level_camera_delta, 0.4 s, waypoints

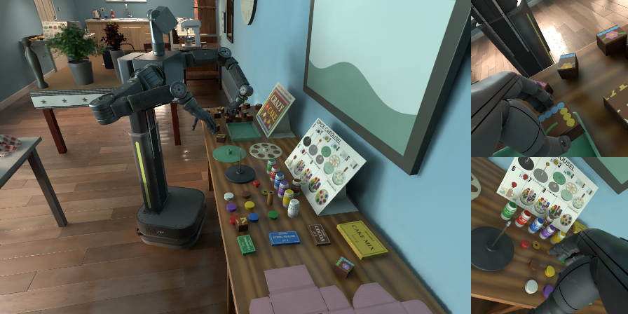R -130 518 1061, 0 100 0, 99 0 -17, 81, tips 13 -10 103, 18 89 104, 3 90 105, -11 90 102, -24 88 86. L -11 704 1687, 4 96 27, 96 -11 24, 31, tips 14 -17 104, 20 -60 105, 6 -60 105, -9 -36 48, -18 -34 44. Base. Camera 806, 1 53 85, 100 -2 0

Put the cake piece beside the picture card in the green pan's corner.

R499500500t500500500 L499509489499509500485t501492499i499504499m500503499r500500500l500500500 B500500500
